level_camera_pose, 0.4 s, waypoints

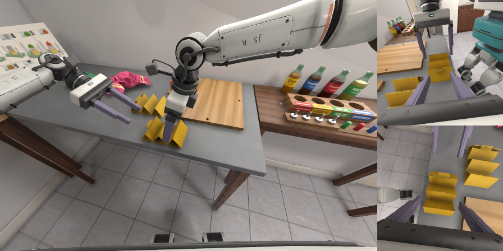R -60 338 311, -27 96 7, 24 0 97, 117. L -208 313 346, 79 57 -20, -24 0 -97, 62. Base. Head -1 47. Camera 398, 0 74 68, 100 0 0
R485584328473596507524500597117 L448578337579557480476500403062 B500500500 E500500

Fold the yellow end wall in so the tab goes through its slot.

R494566325473596506524500597117 L439564339580557481476500403117 E501500
